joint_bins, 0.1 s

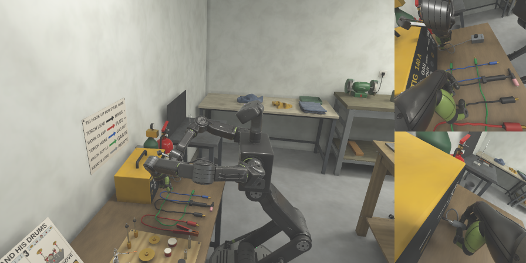R joints 106 2 -117 80 -90 100 -11, 520 -69 48, 24 -1 -97, -4 -100 0, 2, tips 18 34 106, 18 57 107, 7 45 63, -10 44 56, -22 42 51. L joints 119 42 -126 81 -38 78 134, 453 224 118, -39 17 -90, -17 95 26, 15, tips 17 -26 106, 17 -68 108, 6 -43 74, -10 -40 66, -21 -39 60. Torso joints 361. Base. Camera 171 1381 947, 12 -92 -38, -99 -13 1

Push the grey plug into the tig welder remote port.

128 128 128 126 128 128 126 0 128 128 128 128 128 128 128 128 128 128 128 128 128 128 128 128 128 128 128 128 128 128 40 128 128 128 128 128 128 128 128 128 128 128 128 128 128 128 128 128 128 128
